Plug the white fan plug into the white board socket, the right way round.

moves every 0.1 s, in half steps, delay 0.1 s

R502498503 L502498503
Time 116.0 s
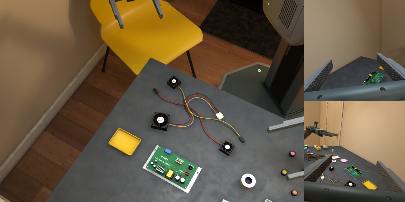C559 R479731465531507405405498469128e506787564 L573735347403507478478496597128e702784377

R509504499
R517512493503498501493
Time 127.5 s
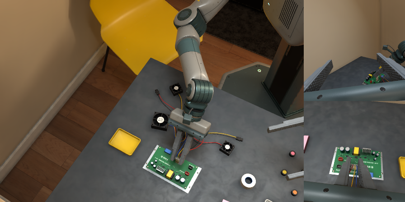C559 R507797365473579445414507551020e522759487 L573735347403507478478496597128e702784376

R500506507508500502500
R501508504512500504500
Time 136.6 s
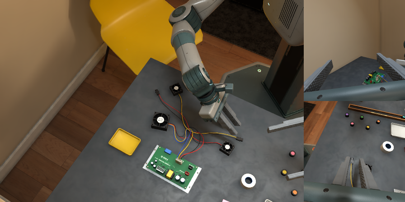C559 R560793393557579476460500408026e519762491 L573735347403507478478496597128e702784376

R506520506500490500500
R502510503
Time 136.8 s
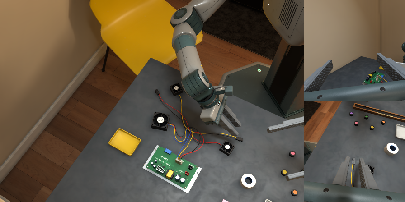C559 R561796393558578478464500407026e520763491 L573735347403507478478496597128e702784376

hold
hold
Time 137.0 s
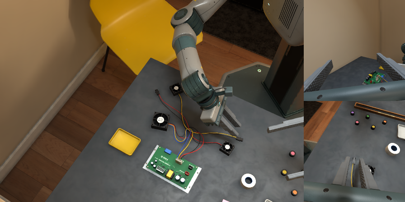C559 R561796393558579478465500406026e520763491 L573735347403507478478496597128e702784376

hold
R503504501
R507510500
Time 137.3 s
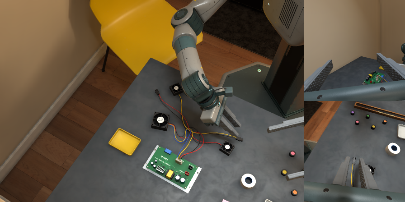C559 R561796393558579478465500406026e520763491 L573735347403507478478496597128e702784376

R512524497500498500500
R516534494e521524488
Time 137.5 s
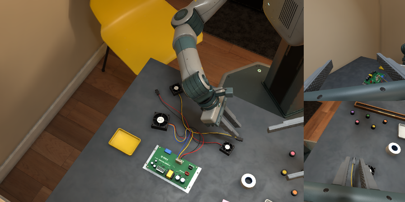C559 R562798393558579478465500406026e520763490 L573735347403507478478496597128e702784376

R518542495
R518544495
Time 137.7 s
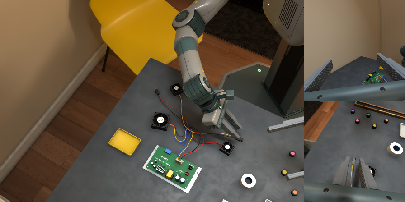C559 R563801392558579479465500406026e522766490 L573735347403507478478496597128e702784376

R517542496
R513536498
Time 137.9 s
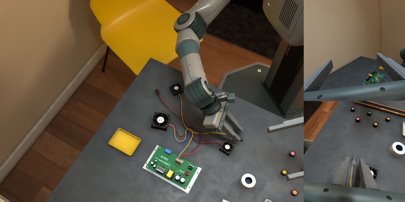C559 R564805391558579479465500406026e523768489 L573735347403507478478496597128e702784376

R509526499
R506516501
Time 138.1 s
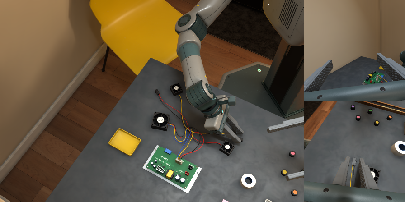C559 R565807391558579479465501406026e524769489 L573735347403507478478496597128e702784376

R503508501
hold
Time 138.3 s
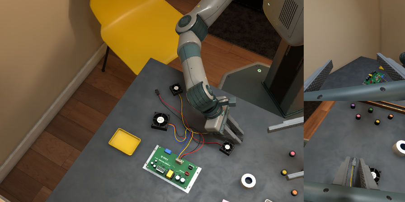C559 R565809391558579479465500406026e524770489 L573735347403507478478496597128e702784376

hold
hold
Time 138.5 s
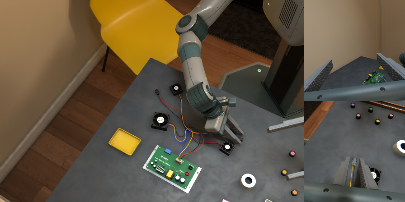C559 R565809391558579479465500406026e524770489 L573735347403507478478496597128e702784376

R501498502500500500497
hold
R502496503500500500497
